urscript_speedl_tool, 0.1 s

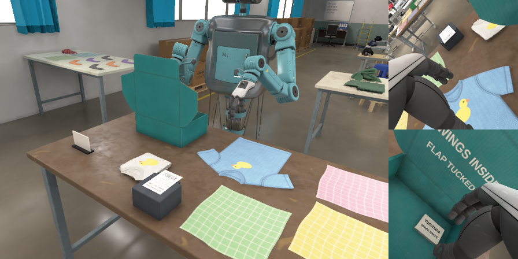R -110 393 1330, 0 100 0, -56 0 -83, 46, tips 16 17 124, 21 77 125, 4 79 125. L 197 399 1062, 0 100 0, 56 0 83, 96, tips 15 12 123, 21 -106 124, 4 -106 125. Base. Camera 1395, 1 42 91, 100 -3 0

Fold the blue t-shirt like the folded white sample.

speedl(in_tool([0.000, 0.000, 0.000, 0.00, 0.00, 0.00]), a=5) # right
rq_move(122) # right
set_thumb([0.000, 0.000, 0.000]) # right
set_index([0.000, 0.000, 0.000]) # right
set_middle([0.000, 0.000, 0.000]) # right
speedl(in_tool([0.000, 0.000, 0.000, 0.00, 0.00, 0.00]), a=5) # left
rq_move(0) # left
set_thumb([0.000, 0.000, 0.000]) # left
set_index([0.000, 0.000, 0.000]) # left
set_middle([0.000, 0.000, 0.000]) # left
set_base([0.007, 0.035, 0.00])
